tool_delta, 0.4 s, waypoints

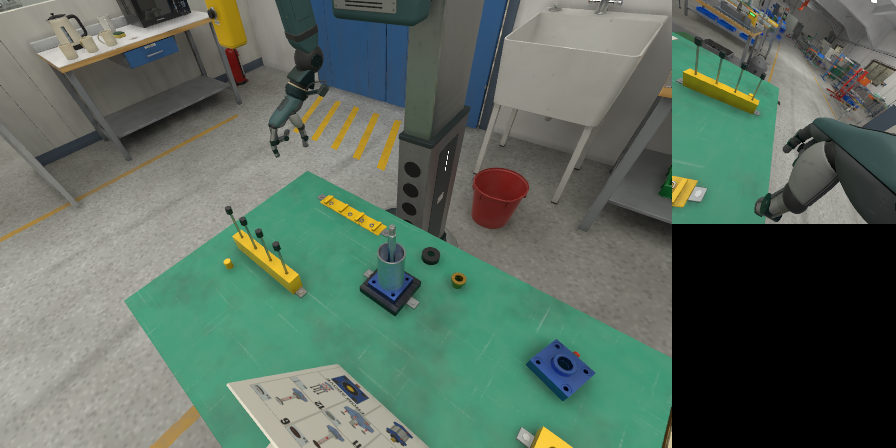R -184 494 784, 6 99 -13, -90 0 -44, 49, tips 16 3 125, 16 90 126, 6 44 74. Base. Camera 645, -8 72 69, 99 11 0

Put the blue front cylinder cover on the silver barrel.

R500501500500500500499t500500500i500500500m500500499 B418507392
